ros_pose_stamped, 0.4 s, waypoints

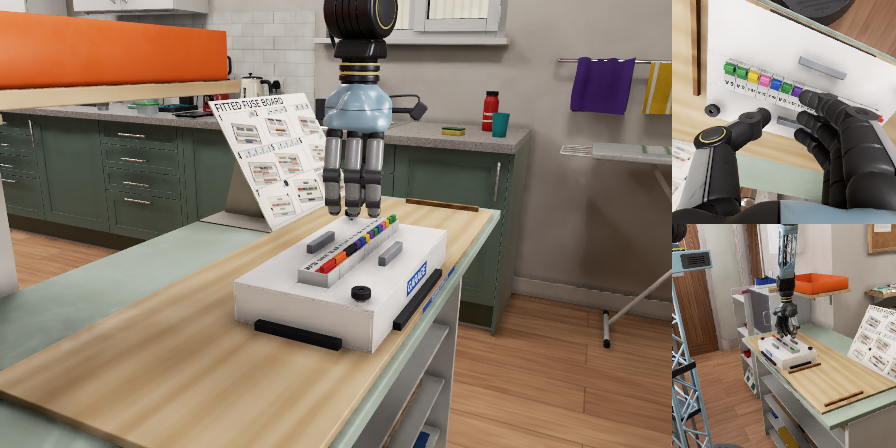R 493 -267 145, 0 0 -100, 22 98 0, 34, tips 0 -30 176, 30 27 178, 0 28 178, -30 27 178. Camera 584 564 352, -7 -96 -29, -100 7 2
pose: {position: {x: 0.4932, y: -0.2671, z: 0.1454}, orientation: {x: -0.108, y: -0.994, z: 0.000, w: 0.002}}
gripper: {position: 0.0345}
thumb: {thumb_x: 0.0000, thumb_y: -0.0300, thumb_z: 0.1759}
index: {index_x: 0.0303, index_y: 0.0274, index_z: 0.1779}
middle: {middle_x: 0.0000, middle_y: 0.0278, middle_z: 0.1780}
ring: {ring_x: -0.0303, ring_y: 0.0271, ring_z: 0.1777}

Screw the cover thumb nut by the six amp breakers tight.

pose: {position: {x: 0.4899, y: -0.3094, z: 0.1443}, orientation: {x: 0.158, y: -0.987, z: 0.003, w: 0.002}}
thumb: {thumb_x: 0.0000, thumb_y: -0.0293, thumb_z: 0.1759}
index: {index_x: 0.0303, index_y: 0.0272, index_z: 0.1779}
middle: {middle_x: 0.0000, middle_y: 0.0285, middle_z: 0.1776}
ring: {ring_x: -0.0303, ring_y: 0.0263, ring_z: 0.1776}
